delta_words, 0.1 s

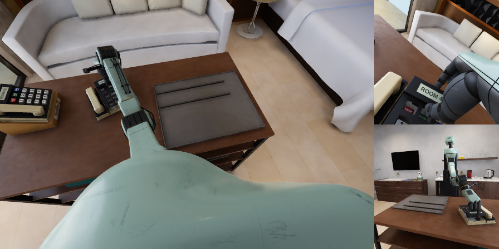R -450 644 652, -18 98 -4, -55 -7 84, 23, tips 20 26 148, 20 83 150, 8 54 76, -13 52 67. Base. Head -20 60. Camera 1527, 0 87 49, 100 0 0

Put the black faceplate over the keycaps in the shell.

R down 3 away 1 tipaway 0 close 14t502518496i502484496m500500500r500499500
